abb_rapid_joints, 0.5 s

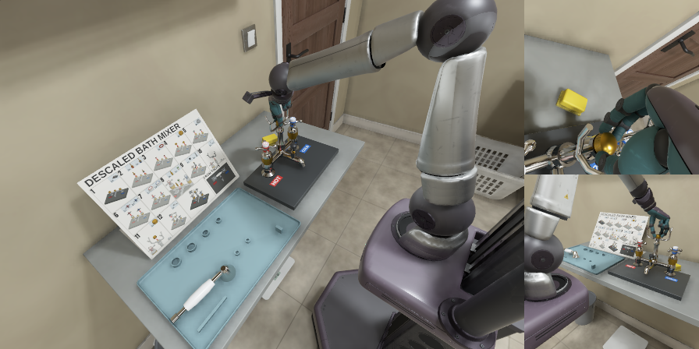R joints 21 21 22 95 -52 47 65, 586 -108 1027, -5 -12 -99, 78 -62 4, 18, tips 15 30 124, 24 62 126, 6 63 125, -10 42 56, -22 41 51. Torso joints 631. Base. Camera 121 470 1504, 50 -50 -71, -76 -65 -9
MoveAbsJ [20.8,21.1,22.5,94.8,-51.8,47.1,64.9], vmax, fine, tool0;
g_MoveTo 18.0;
Set_thumb [14.7,29.9,124.1];
Set_index [24.3,62.5,125.8];
Set_middle [5.7,63.4,125.0];
Set_ring [-10.3,41.6,56.4];
Set_little [-21.6,41.5,51.4];
Set_torso [631.0];
Set_base [0.0,0.0,0.0];

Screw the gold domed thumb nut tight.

MoveAbsJ [16.3,23.0,20.1,91.9,-53.7,55.0,74.0], vmax, fine, tool0;
g_MoveTo 27.8;
Set_thumb [14.4,25.8,124.2];
Set_index [24.4,68.4,126.0];
Set_middle [5.7,68.7,125.4];
Set_ring [-9.2,40.1,57.5];
Set_little [-21.2,41.2,51.7];
Set_base [-0.1,0.0,0.0];
